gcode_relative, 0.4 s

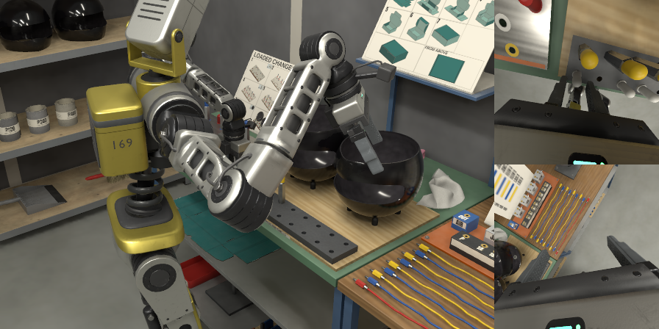R 337 -475 486, 43 -25 -87, -50 -86 0, 110. L 300 249 83, 0 0 -100, 29 -96 0, 36. Base. Camera -184 -1278 954, 29 84 -47, 94 -33 -2

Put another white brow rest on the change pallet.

T2 G91 G1 X0.1 Y0.0 Z-27.1
